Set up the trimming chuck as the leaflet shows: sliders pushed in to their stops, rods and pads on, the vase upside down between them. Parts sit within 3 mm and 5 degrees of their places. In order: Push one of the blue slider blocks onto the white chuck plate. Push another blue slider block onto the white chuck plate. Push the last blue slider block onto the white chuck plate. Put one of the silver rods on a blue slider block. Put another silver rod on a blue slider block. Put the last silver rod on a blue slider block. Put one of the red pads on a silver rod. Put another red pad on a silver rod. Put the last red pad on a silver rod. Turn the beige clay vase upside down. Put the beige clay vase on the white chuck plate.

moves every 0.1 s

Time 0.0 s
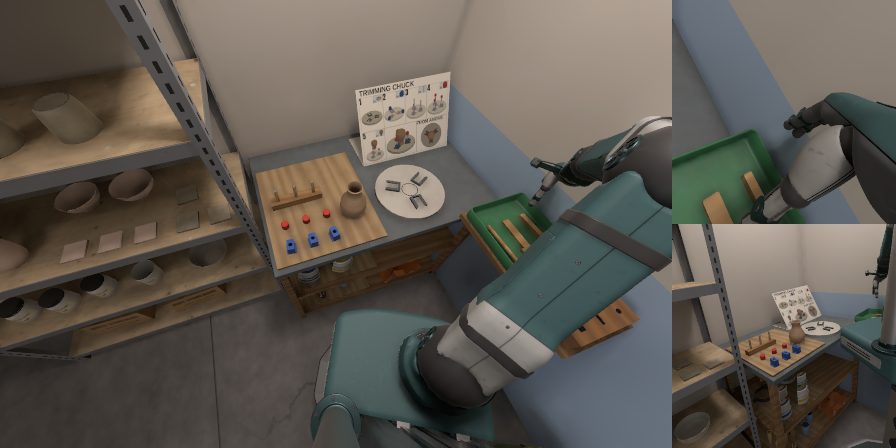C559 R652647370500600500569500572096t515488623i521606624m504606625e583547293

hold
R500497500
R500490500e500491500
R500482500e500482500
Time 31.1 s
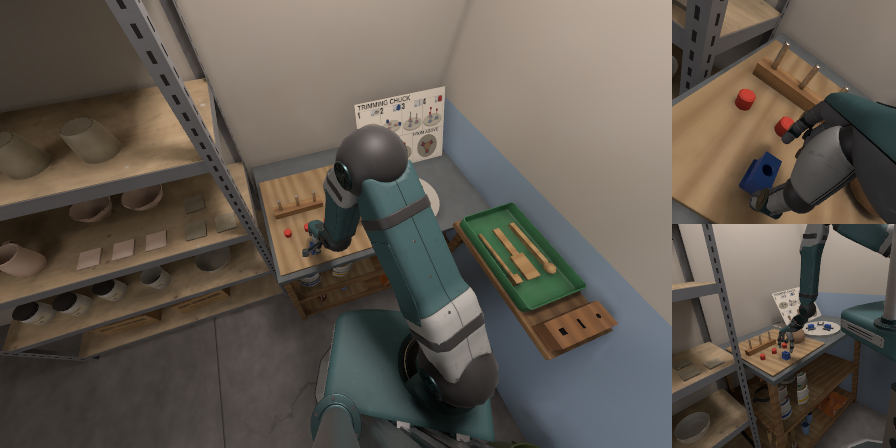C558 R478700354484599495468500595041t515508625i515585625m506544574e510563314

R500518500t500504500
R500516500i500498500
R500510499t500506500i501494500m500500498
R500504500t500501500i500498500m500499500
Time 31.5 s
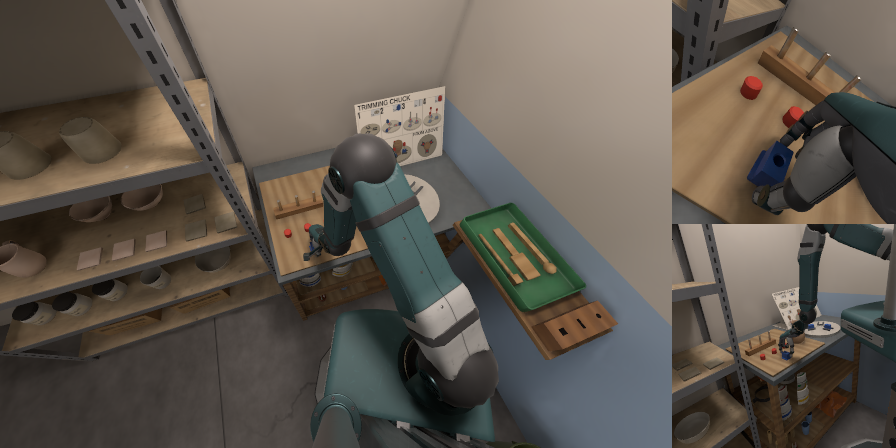C559 R478706354484599494468500595034t515513625i515580625m506544574e508569317

Ri500502500m500500501
hold
Rt500504500i500495500
Ri500495500
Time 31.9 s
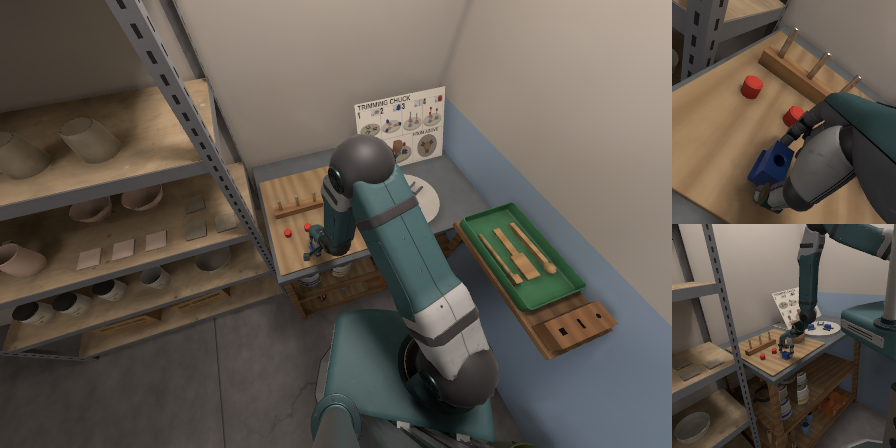C559 R478707354484599495468500595033t515514625i515580626m506544574e508569317

Rt500505500i500495500
Rt500504500i500495500
Rt500504500i500495500
Rt500504500i500494500
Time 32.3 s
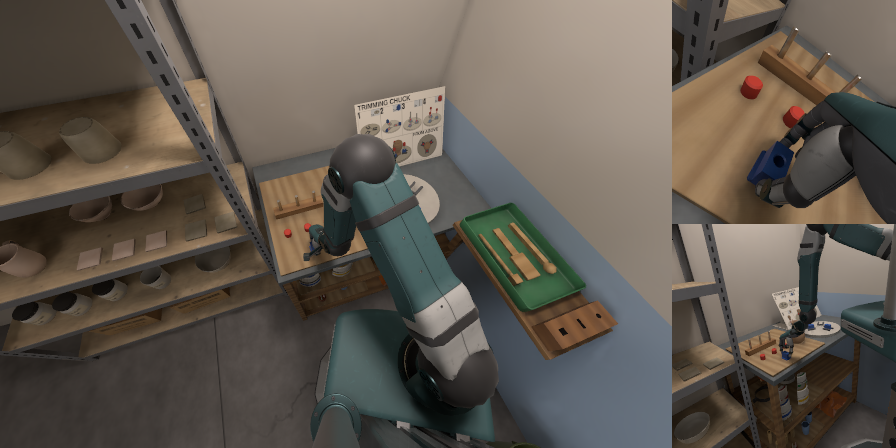C559 R478707354484599495468500595024t515519625i515573626m506544574e508569317

Rt500505500i500499500
Rt500503499i500496499m500500499
Rt500507498i501492498m500500497
Rt500508498i501489498
R501498500i501491498m500500497
R503488500500501500500t501509499m500500497
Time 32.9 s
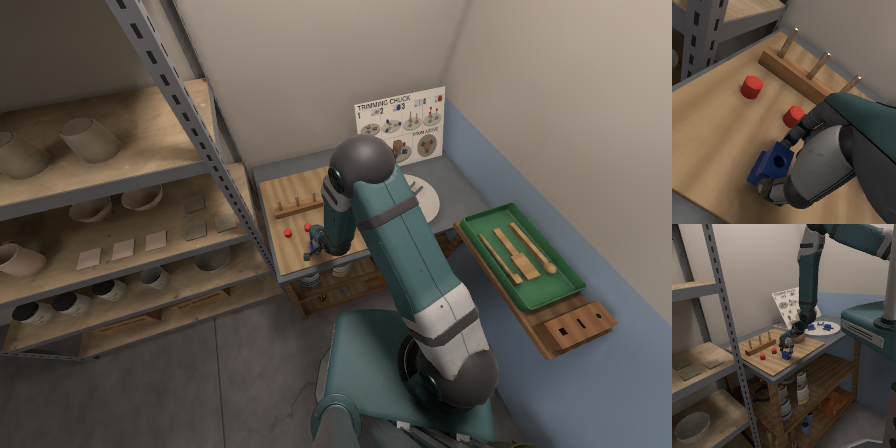C559 R478706354484599495468500595022t515520624i515571625m507544571e508568317

R508477501500502500500m500500497
R523471504500505500500m500500497
R538472508500509500500
R548476512500512500500m500500497
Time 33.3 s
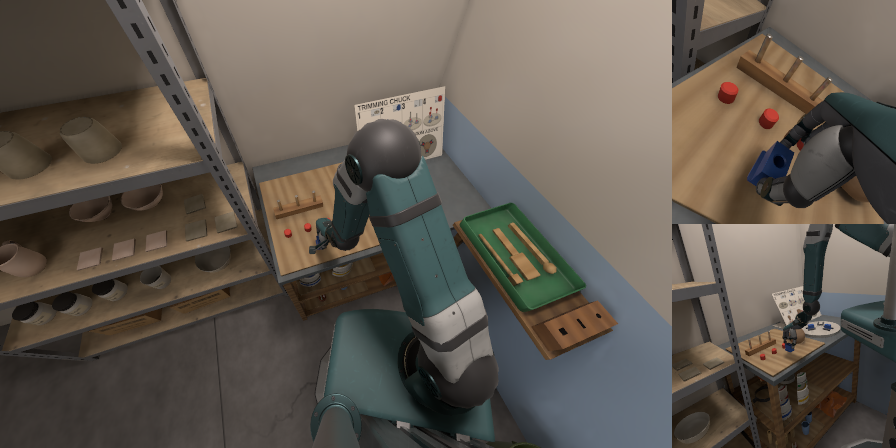C558 R487696356483598496475499597022t515520624i515571625m507544568e516559314

R552481515499513500500
R555485518499514499500m500500497
R556489521500514499500
R556491523500514500500m500501498
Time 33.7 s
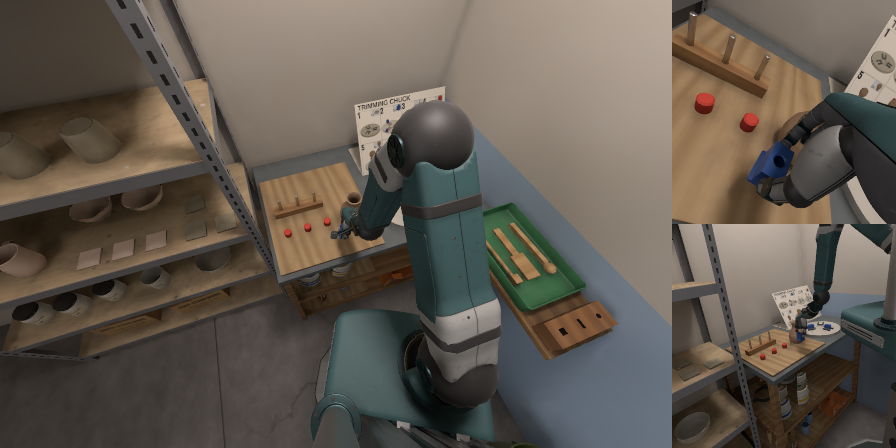C559 R508689363483598499494500600022t516520624i515571625m507544564e529553313

R555494525500514500500
R555495527500514500500
R555497528500513499500
R554498530500512499500
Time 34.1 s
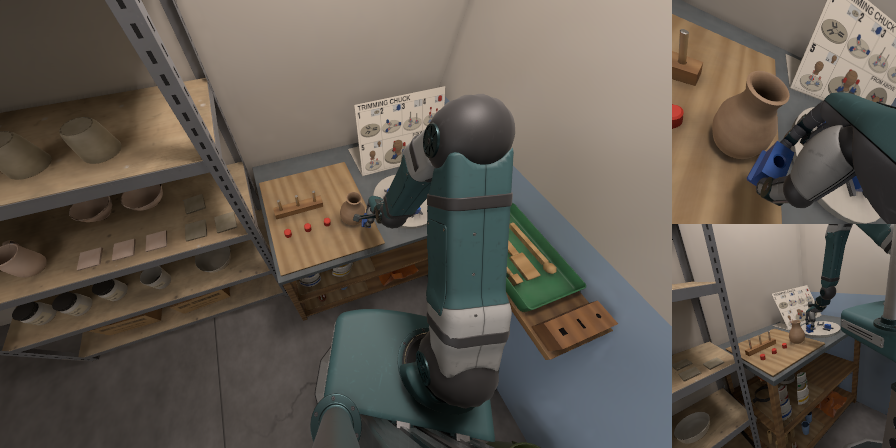C559 R529687374483598502514500599023t516520624i515571625m507545563e541553315

R553500531500512499500
R551501533500511500500
R550502535501510500500
R549503536501509499500
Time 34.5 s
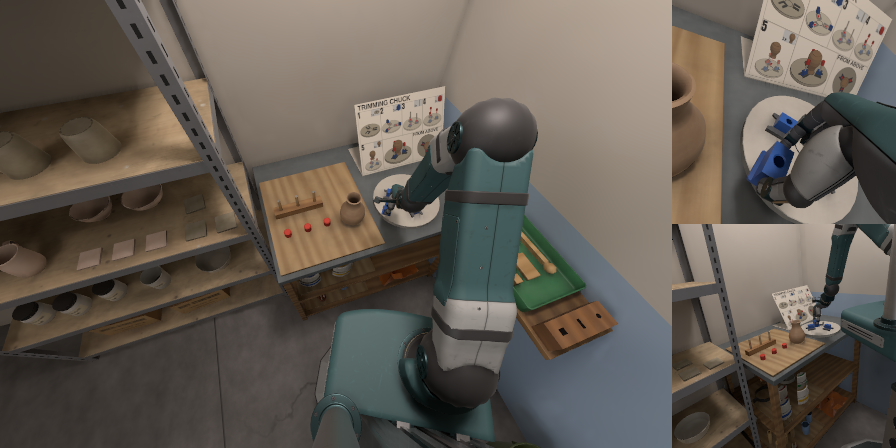C559 R549687387483598505529500596023t516520624i515571625m507545563e550556318

R548505537501509499500
R546506538500508500500
R545507539500507500500
R543508540501506499500
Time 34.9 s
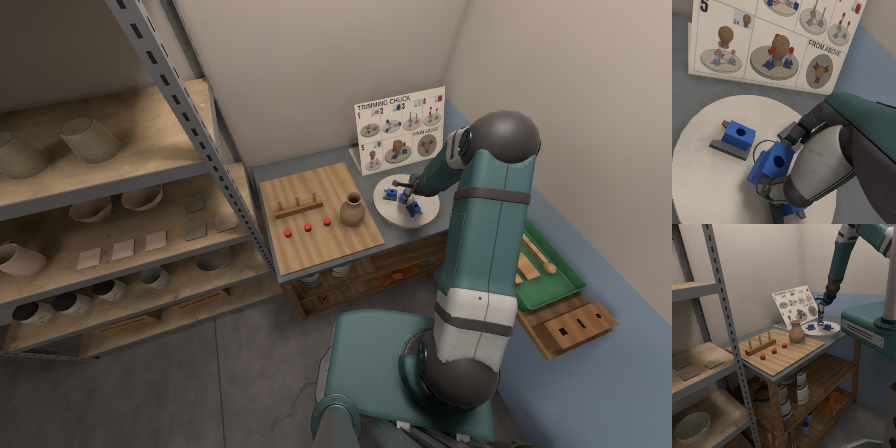C559 R567690403484598506540501592023t516520624i515571625m507545563e559565324

R541509542501505499500
R539510543501505500500
R538512544501504500500
R534513544501503500500
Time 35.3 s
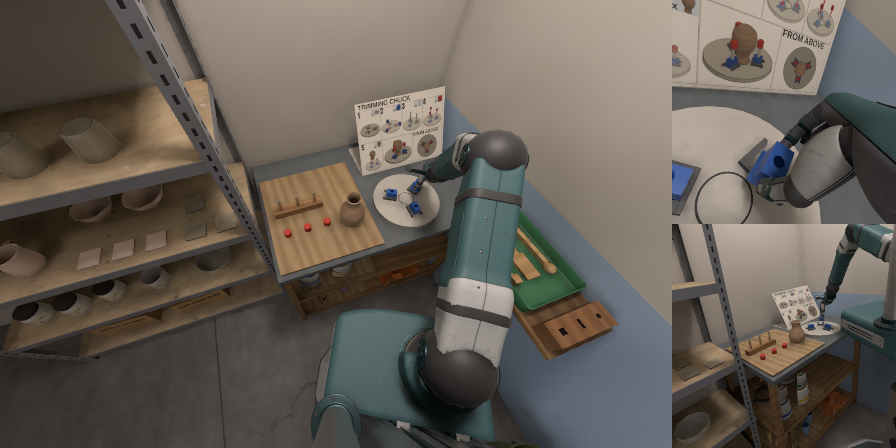C559 R583694421484598508546500589023t516520624i515571625m507545563e566579331

R530514543501502500500
R522515535501502500500
R515514525
R508508513
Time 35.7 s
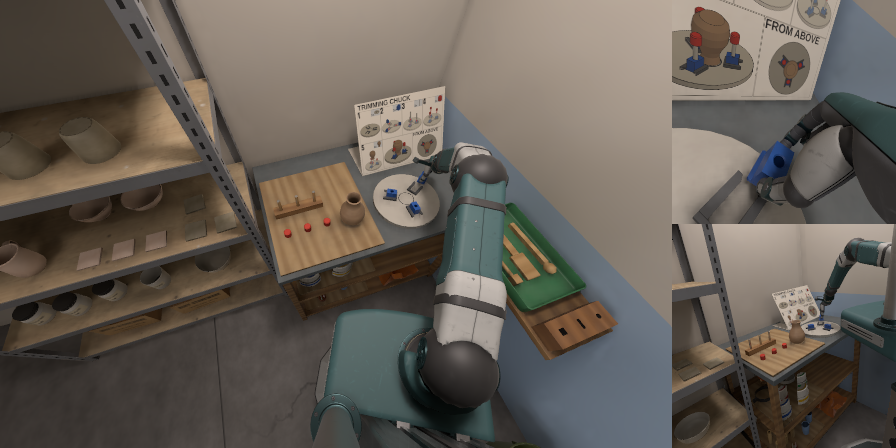C559 R592700435485599508549501587023t516520624i515571625m507545563e570596335

R503503504
hold
hold
R500506500501502501500
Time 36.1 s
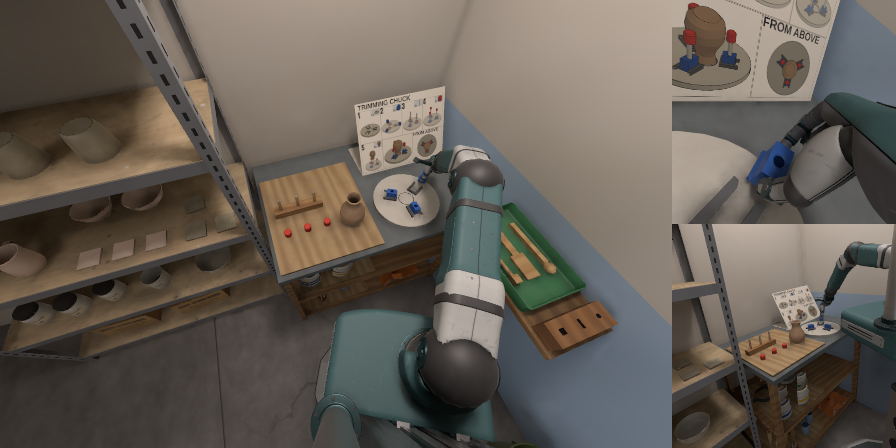C559 R593700436485598509549500587023t516520624i515571625m507545563e570598336

R500511500501503502500
R500511500502504502500
R500507500502504503500
R501503498503507505500
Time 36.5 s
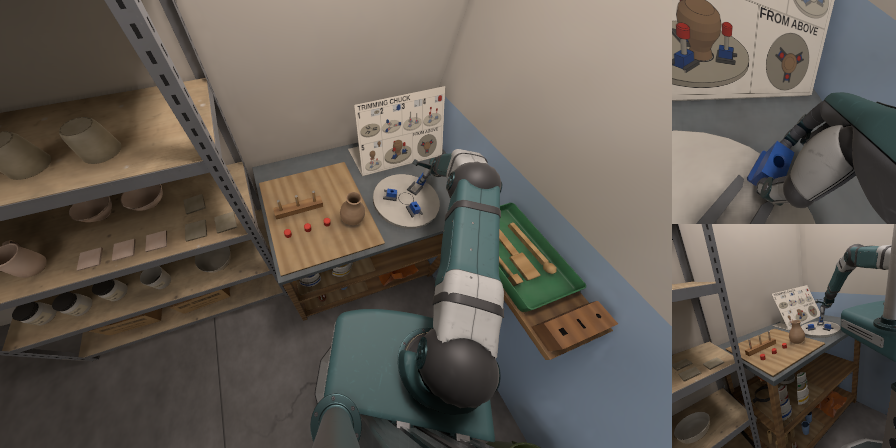C559 R593704437482598512553500585023t516520624i515571625m507545563e570601336

R501501498504510506500
R501501498505510507500
R501501499505509506500
R501501499503506504500
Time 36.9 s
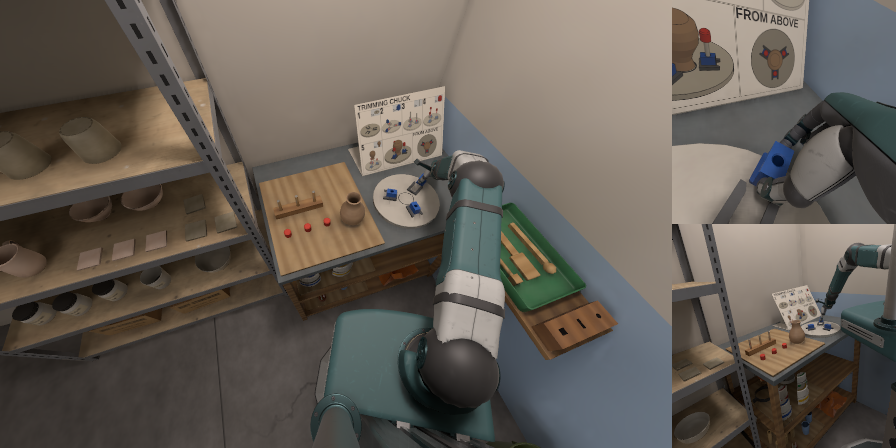C559 R593704436475595521564500577023t516520624i515571625m507545563e571600336

hold
hold
R497501497
R493501493501500500500
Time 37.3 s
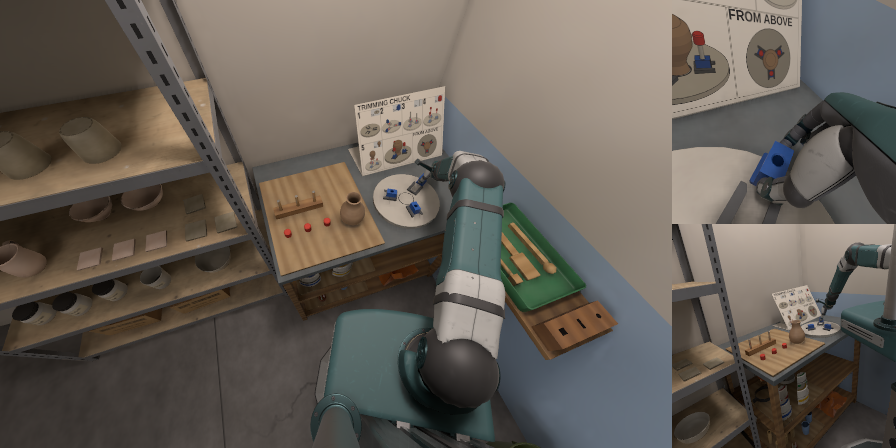C559 R593704436474594522566500575022t516520624i515571625m507545563e571599336

R491501490
R490501489
R489501487500500501500
R487501486501500501500
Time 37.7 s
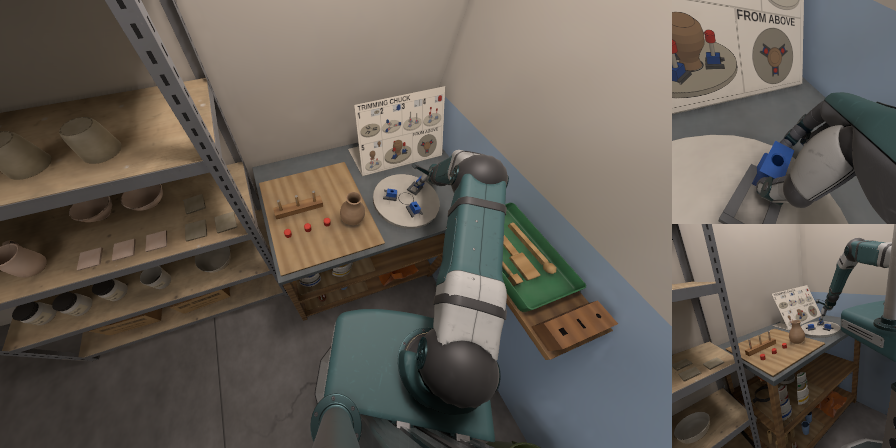C559 R589704431474594523566500575022t516521624i515571625m507545563e569594335

R487501486
R489501488500500501500
R491501490500500501500
R492501491
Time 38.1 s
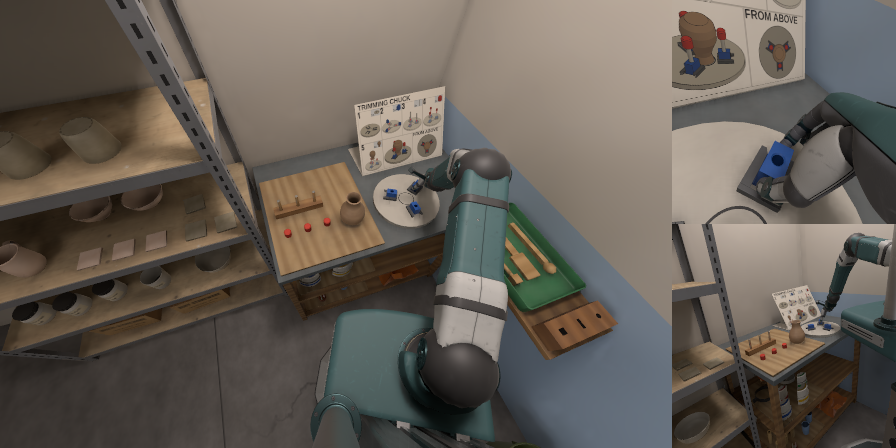C559 R585704426473593524566500575022t516521624i515571625m507545563e568590334

R494501494
hold
Rt499507499i501489499m500500499
hold
Rt499505499i501492499
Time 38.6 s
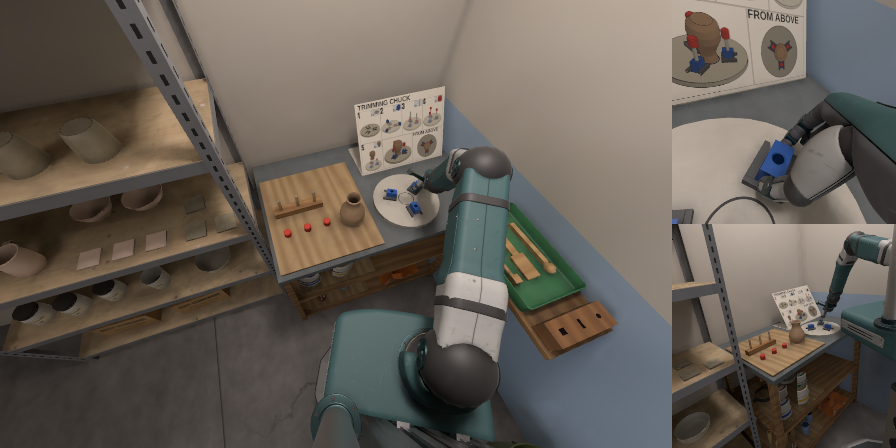C559 R584704425472593524566500576023t515522624i515573625m507545563e567589334

Rt500502500i500497499m500500501
R499500500t500499500i500501499m500500501
R499499500t500497500i500503500
R499497500t500494500i500504500
R497489500t500491500i500508500m500499505
R493481500500499500500m500498507
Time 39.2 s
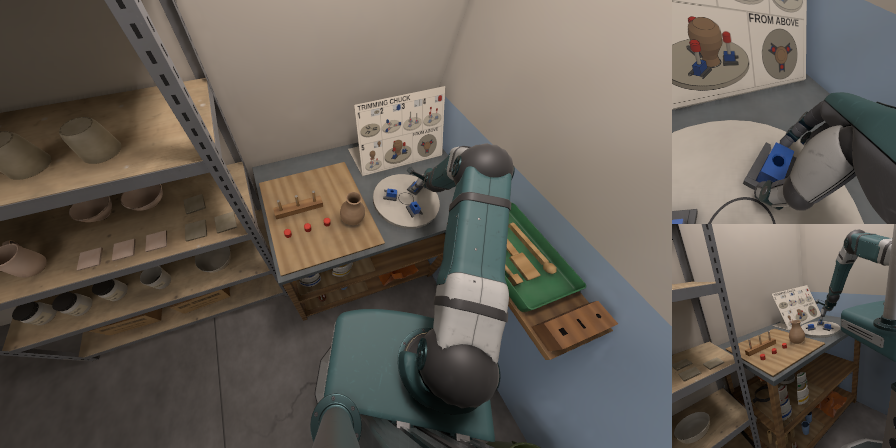C559 R583701425472593524565500576033t515515624i515580625m507544566e567587334

R479476501500493497500t500496500i500503500m500499507
R465475503499487494500m500500506
R457478503499484492500
R457482502499483491500
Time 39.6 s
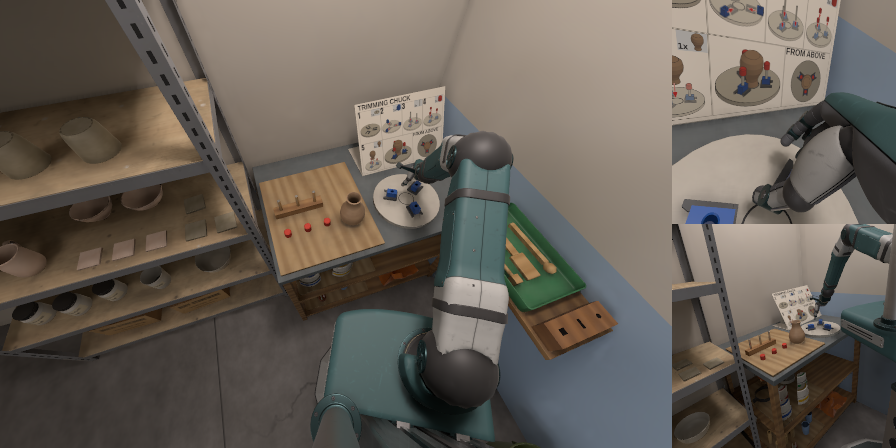C559 R569692425477595519550495586035t515512624i515582625m507544573e561579332

R458486501500483491500
R460487500500483491500
R461489499500483491500m500500501
R462490499500483490500
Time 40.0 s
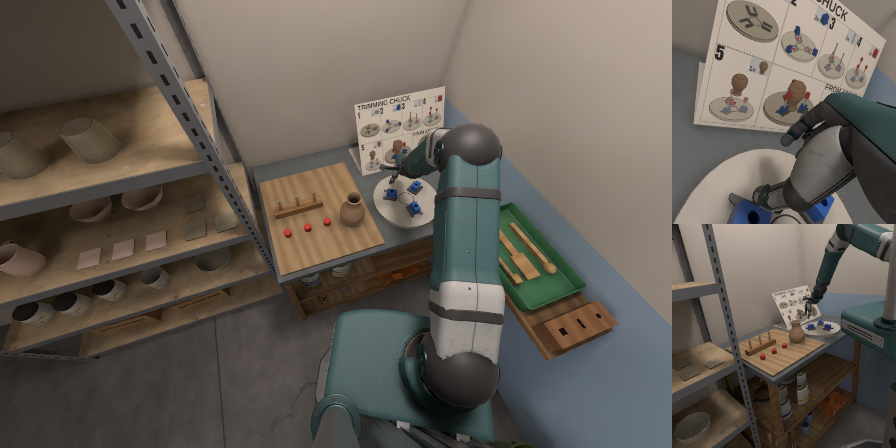C559 R554687425486598514527490596036t515512624i515582625m507544574e553574331

R463491498500483490500
R464492498501483490500
R465493497501484490500
R465494496501484490500
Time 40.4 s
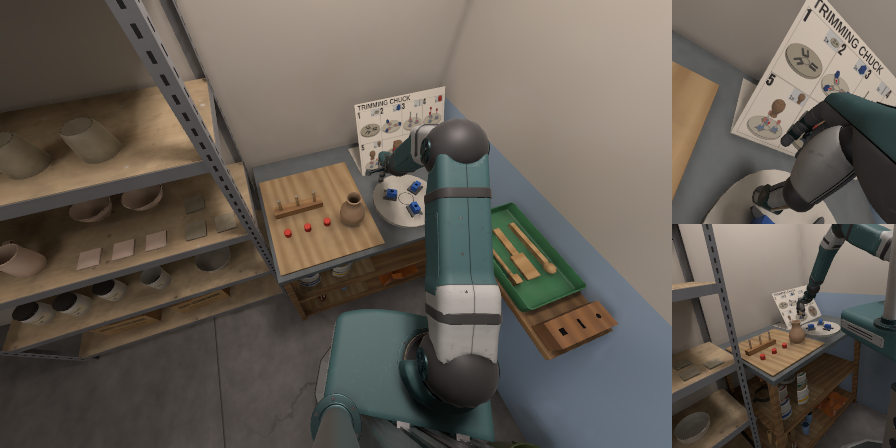C559 R540684424498599514501486599036t515512624i515582625m507544574e546571329

R465494495501484490500
R465495495501484490500
R466496494502484490500
R466496494502484490500
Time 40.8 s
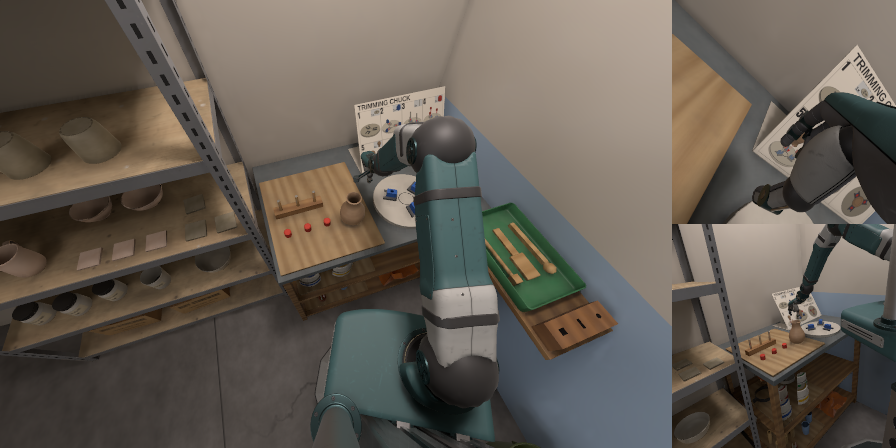C559 R527682422509598517476486596036t515512624i515582625m507544574e540569328

R466496493502484490500
R466497493503483490500
R466498492503483490500
R466499491503484490500
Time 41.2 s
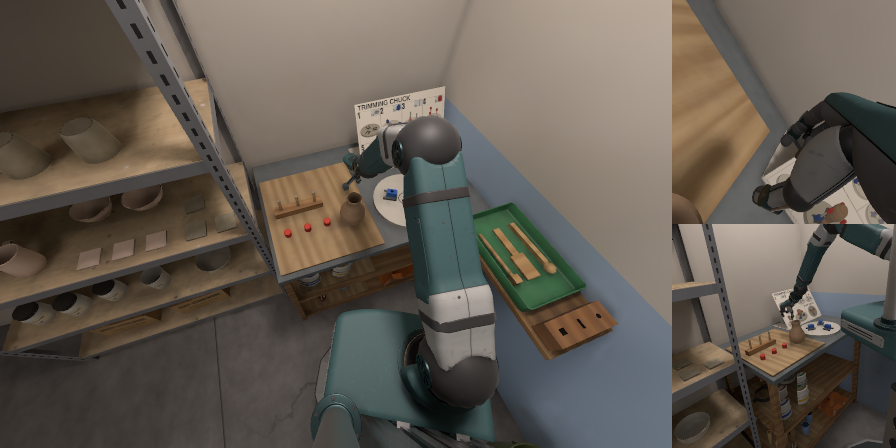C559 R513681419518595524452487587036t515512624i515582625m507544574e533567326

R466499490503484490500
R465499490504484490500
R464499489504484491500
R463501488504484491500
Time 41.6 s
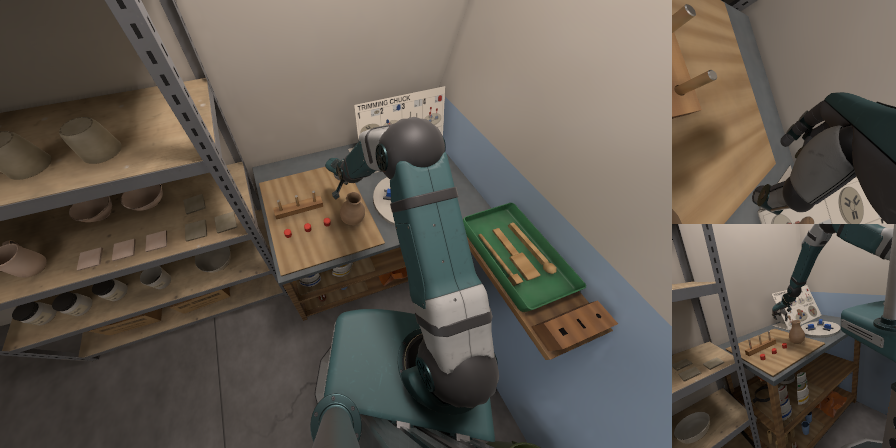C559 R500680415525591534432491573036t515512624i515582625m507544574e527567324

R462502486504483491500
R461504485504483491500
R461505483504484491500
R462507482504485492500
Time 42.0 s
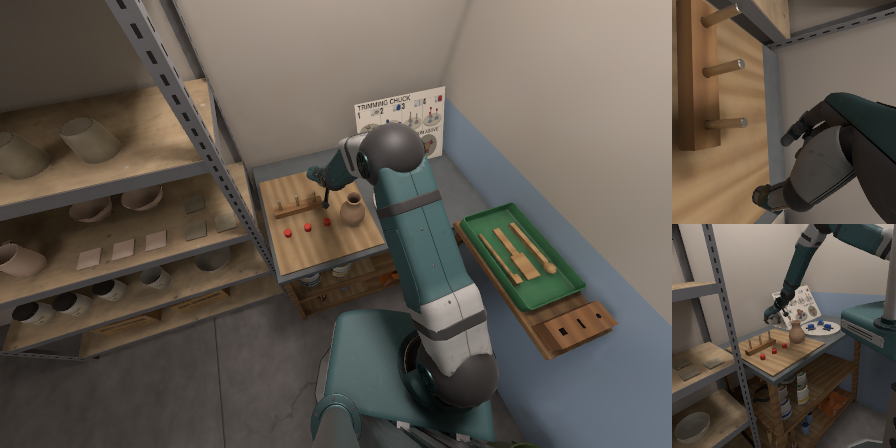C559 R484682409527585546416497554036t515512624i515582625m507544574e519567322

R467509484504487494500
R475511488503491496500
R486508493501495498500
hold
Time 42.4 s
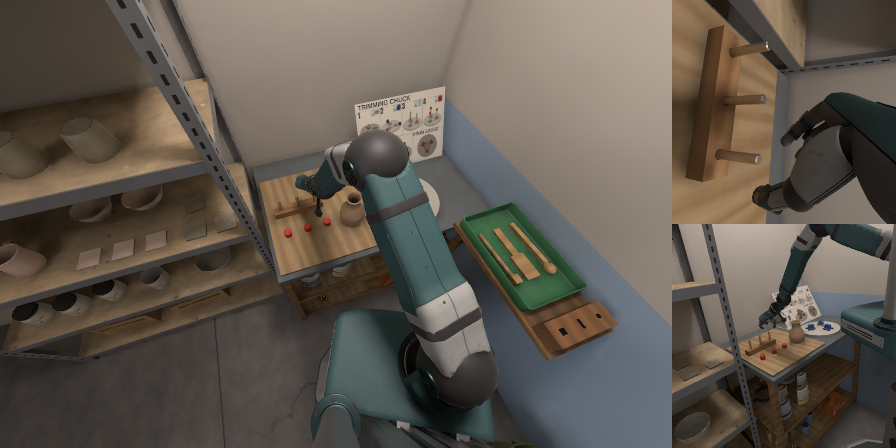C559 R476685405526582552410500544036t515512624i515582625m507544574e514570321

hold
hold
R499511499t500506500i500494500
R499521499t500512500i500488500
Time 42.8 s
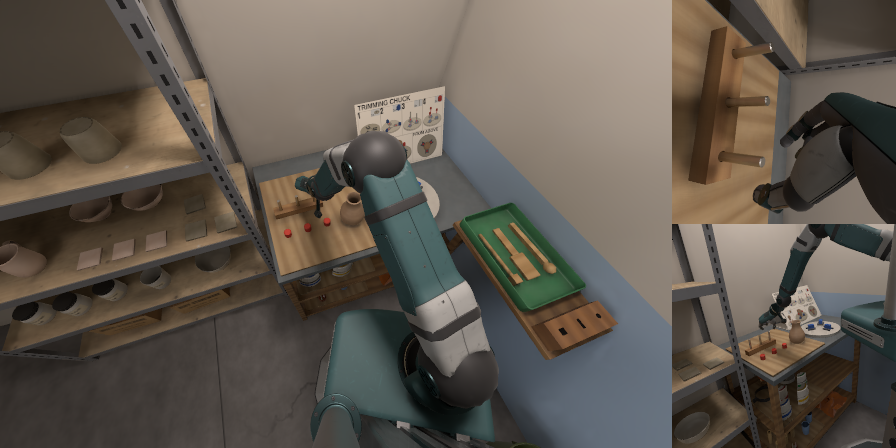C558 R475688405525582551410500544031t515515624i515578625m507544574e513571321

R500526500t500512500i500488500
R500522500t500502500i501497500
R500513500t500506499i501494499m500500498
Rt500499500i500498500m499500500
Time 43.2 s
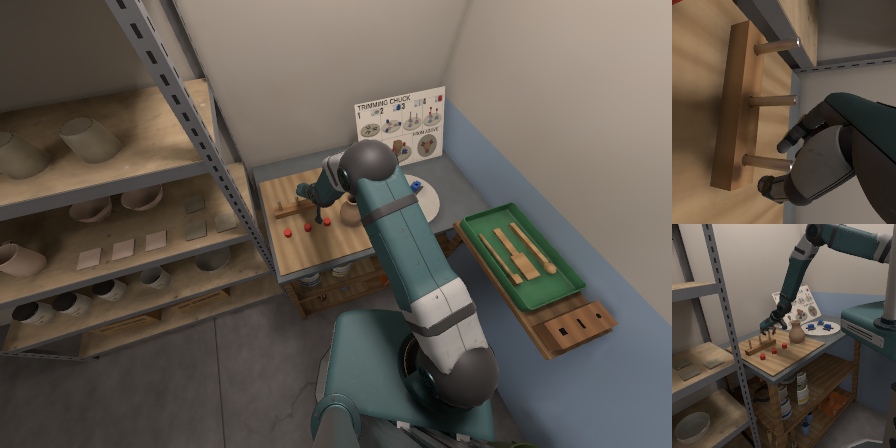C559 R475695405525582551410500544017t515524624i516569625m507544573e512577324

Rt500504499i500494499m500500499
Rt500501500i499500500m500500501
Rt500503500i500498500m500499500
Rt500503501i500497501m500500501
Rt500504500
Rt500504500i500495500
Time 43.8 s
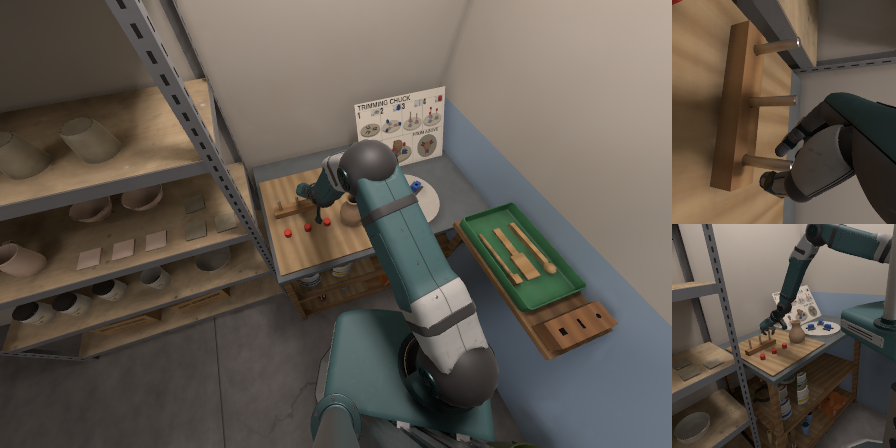C559 R475695405525582551410500544011t515528624i515564626m506543574e512577324

Rt500505500i501494500
Ri501494500
Rt500504500i501494500
Rt499505500i500494500
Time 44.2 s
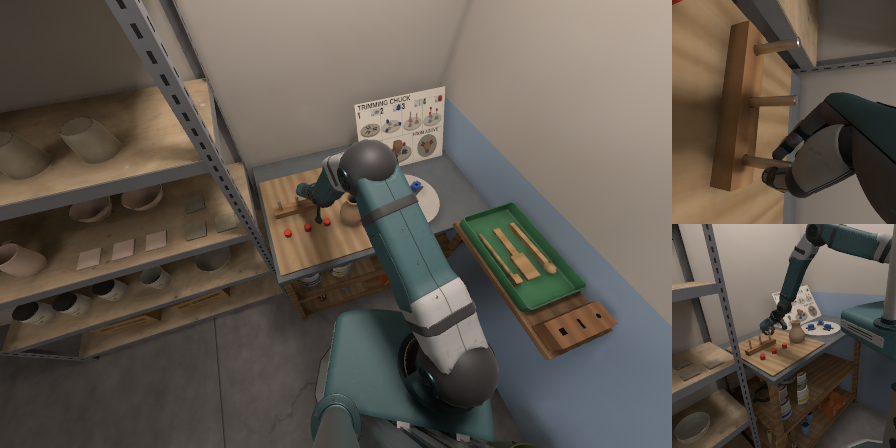C559 R475695405525582551410500544003t516532625i516558626m506544574e512577324

Rt499502500i500495500
Rt500503499i500495498m500500499
Rt501507497i501492496m500500497
hold
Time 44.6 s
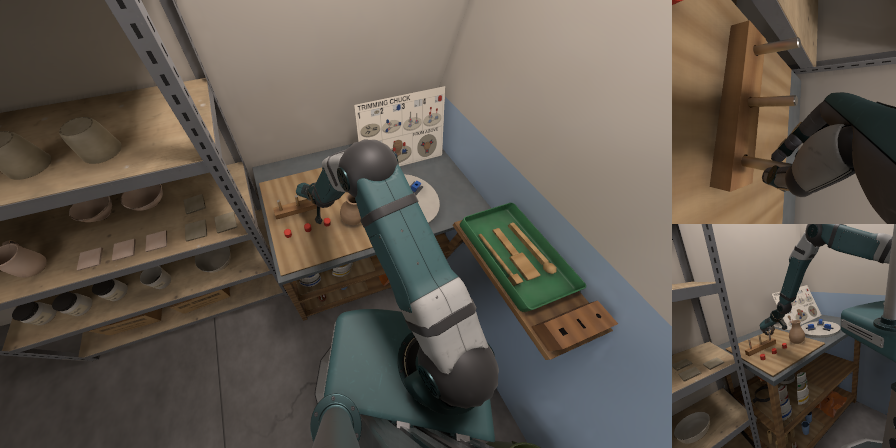C559 R475695405525582551410500544002t515533625i516555626m507544573e512577324

R500498500t501510498i501492498m500500497
R500489500i501491498m500500497
R501478500m500500497
R506471501500501500500i502490497m500500497
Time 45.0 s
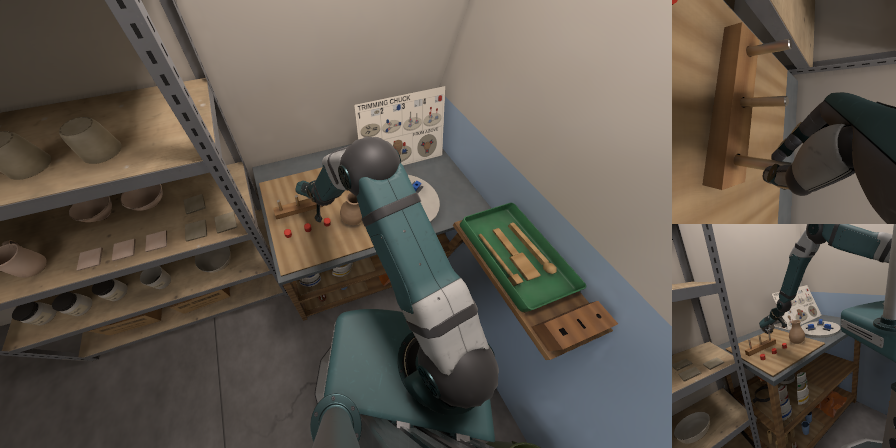C559 R475691405525582552410500544001t515534625i516556626m507544569e512574323

R514470502500502500500t501509497m500500497
R529476505500505500500m500500497
R544483509500508500500m500500497
R553490510500509500500
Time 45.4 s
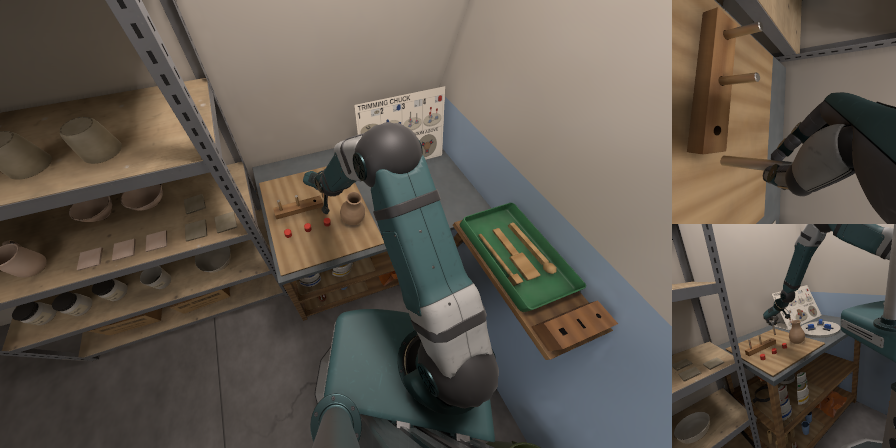C558 R486681407528582550413500550001t515534624i517556626m507544565e519566320

R555492511500510500500m500501498
R555493511500510500500
R555495511499510500500
R556496511500510499500
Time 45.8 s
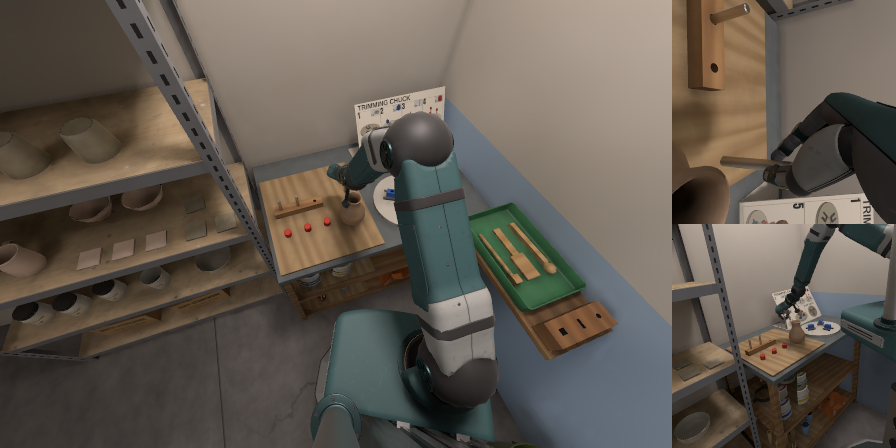C559 R508678411535582545421500561001t515534624i517555626m507545564e528562321

R556496511500510499500
R556497511500510500500
R556497511500510500500
R556498510500510499500
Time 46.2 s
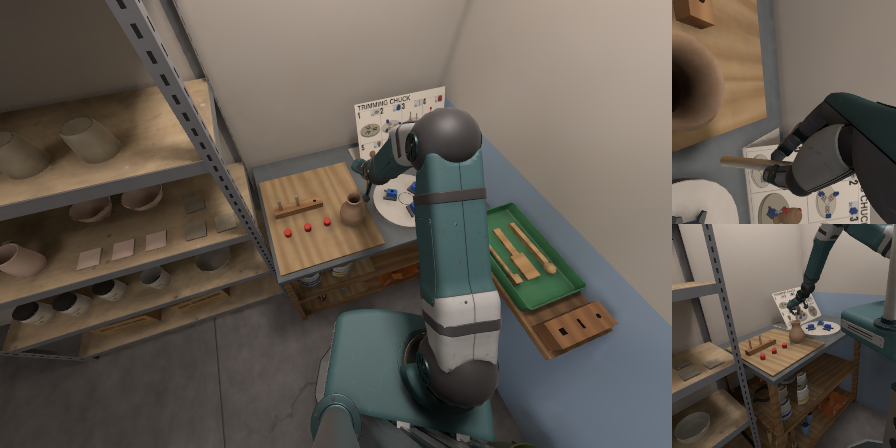C559 R531677415541582540430500572001t515534624i517555626m507545564e538562323

R556498510500510499500
R557499511500510500500
R557500511500510500500
R556501511500509500500
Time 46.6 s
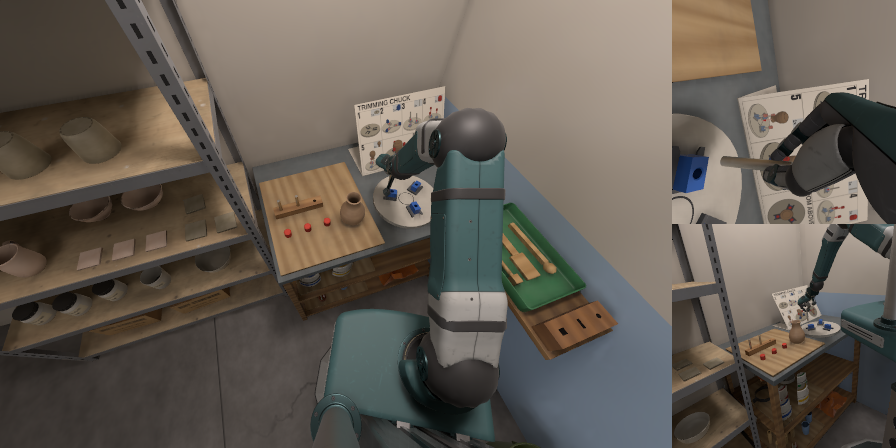C559 R553677420546582533441500581001t515534624i517555626m507545564e548564324

R555502510500509499500
R554504509500509499500
R550506509500508500500
R539509507500506500500t502509498m500500499
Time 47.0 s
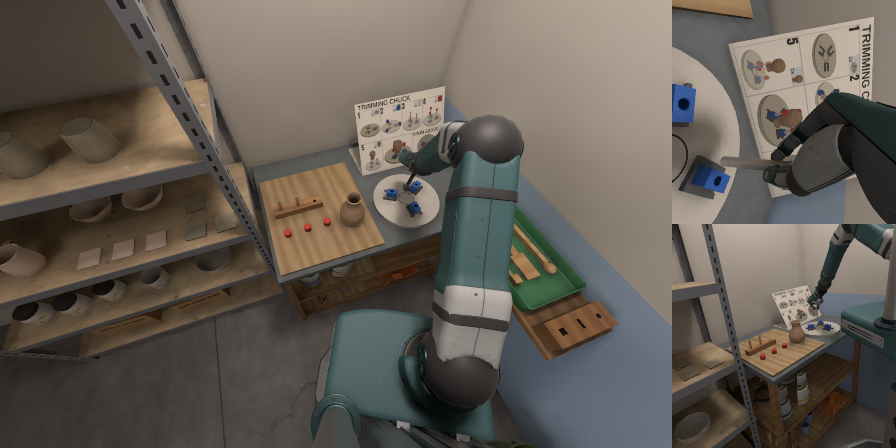C559 R575679424550582527452501588001t515534624i517555626m507545564e557568327

R527511504501504500500
R514507502
R505503500
R502499500500500500500
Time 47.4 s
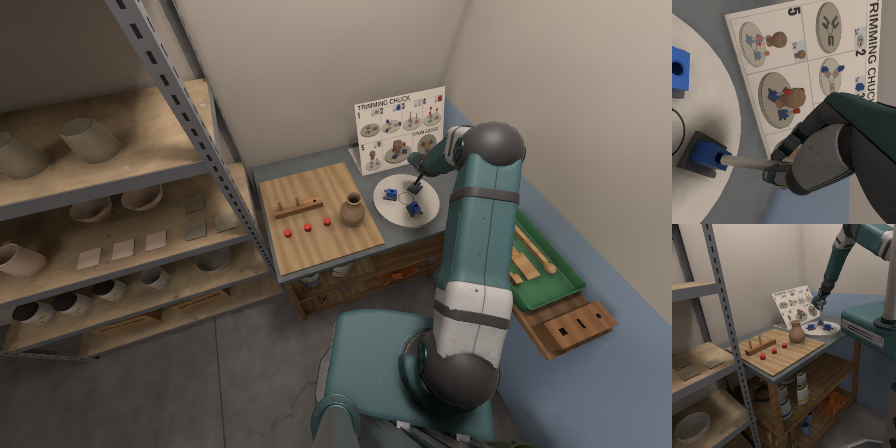C559 R582682425551582526455500589001t516534625i517555626m507545563e560571328

hold
hold
R500503501502500499500
R499506501504500499500
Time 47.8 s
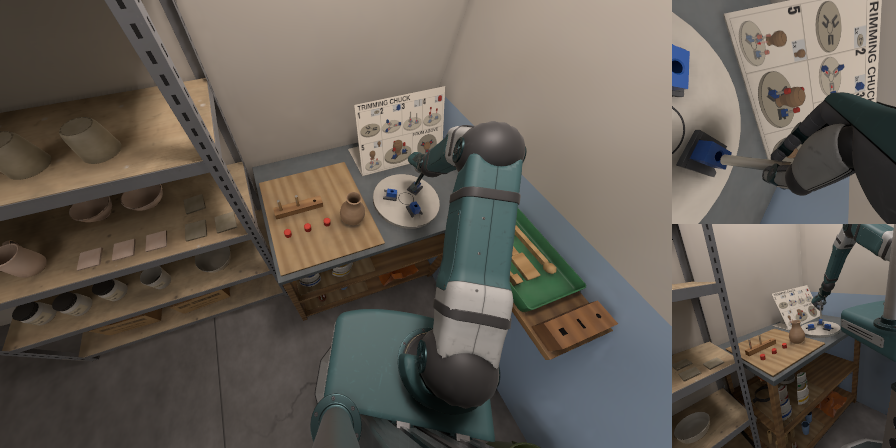C559 R582682425552582526455500589001t516534625i517555626m507545563e560572328

R499509501
R500510500502500500500
R500511500
R500513500
